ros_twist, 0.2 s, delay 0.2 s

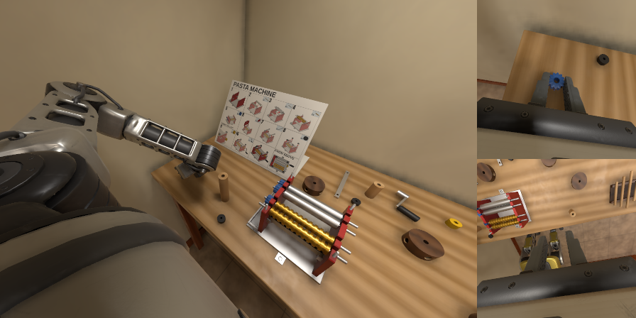R 360 -215 1266, 0 0 -100, 0 -100 0, 31. L 305 479 894, 3 74 -67, 100 -4 0, 24. Base. Head 40 42. Camera 104 53 1321, 57 48 -67, 64 -77 0

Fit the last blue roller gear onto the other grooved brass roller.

right_twist: {linear: {x: 0.000, y: 0.000, z: 0.000}, angular: {x: 0.00, y: 0.00, z: 0.00}}
right_gripper: {position: 0.031}
left_twist: {linear: {x: -0.003, y: -0.019, z: 0.009}, angular: {x: 0.00, y: 0.00, z: 0.00}}
left_gripper: {position: 0.014}
cmd_vel: {linear: {x: 0.000, y: 0.000}, angular: {z: 0.00}}
head: {pan: 0.00, tilt: 0.00}
